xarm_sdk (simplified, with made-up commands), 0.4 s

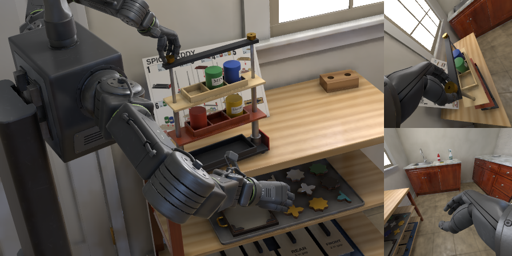R 371 -330 303, 46 54 -71, 77 -64 0, 24, tips 13 21 104, 18 58 106, 3 58 105, -11 58 103, -23 60 91. L 441 250 424, 0 0 -100, -98 -20 0, 24, tips 13 -21 104, 18 -58 105, 3 -57 105, -11 -53 102, -23 -55 92. Base. Camera -359 -1280 1234, 41 74 -52, 84 -53 -9
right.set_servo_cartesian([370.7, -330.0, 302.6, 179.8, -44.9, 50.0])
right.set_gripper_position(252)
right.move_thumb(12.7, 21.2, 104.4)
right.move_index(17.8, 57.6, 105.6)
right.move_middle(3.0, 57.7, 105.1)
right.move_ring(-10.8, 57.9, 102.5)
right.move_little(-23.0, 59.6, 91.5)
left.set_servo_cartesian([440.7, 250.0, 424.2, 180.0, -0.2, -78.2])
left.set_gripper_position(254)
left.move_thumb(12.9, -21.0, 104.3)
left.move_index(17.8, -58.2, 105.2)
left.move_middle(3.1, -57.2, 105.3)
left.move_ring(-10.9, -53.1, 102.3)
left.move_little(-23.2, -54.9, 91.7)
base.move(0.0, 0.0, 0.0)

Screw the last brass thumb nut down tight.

right.set_servo_cartesian([370.6, -330.0, 302.6, 179.8, -44.9, 50.0])
left.set_servo_cartesian([441.0, 250.2, 423.6, 179.9, -0.2, -83.2])
left.set_gripper_position(76)
left.move_thumb(14.9, -43.0, 97.3)
left.move_index(16.9, -43.8, 101.2)
left.move_middle(3.5, -49.0, 102.2)
left.move_ring(-10.9, -51.9, 102.2)
left.move_little(-23.2, -53.6, 91.7)
